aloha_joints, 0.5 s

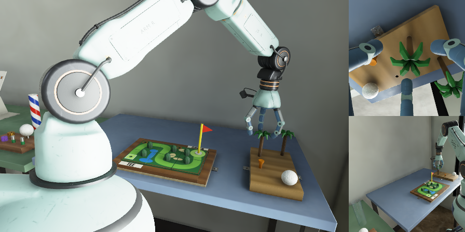R joints 59 43 77 9 56 12, 298 -511 127, 1 1 -100, 25 -97 -1, 69, tips 0 -43 147, 37 21 146, -37 21 147. Torso joints 269. Base. Camera -491 -199 410, 96 0 -29, 1 -100 4
[1.027, 0.743, 1.351, 0.165, 0.984, 0.204, 0.49, 0.000, -0.043, 0.147, 0.037, 0.021, 0.146, -0.037, 0.021, 0.147, 0.269, 0.000, 0.000, 0.000]

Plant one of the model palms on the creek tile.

[1.016, 0.855, 1.347, 0.168, 0.871, 0.135, 0.49, 0.000, -0.043, 0.147, 0.037, 0.021, 0.146, -0.037, 0.021, 0.147, 0.269, 0.000, 0.000, 0.000]
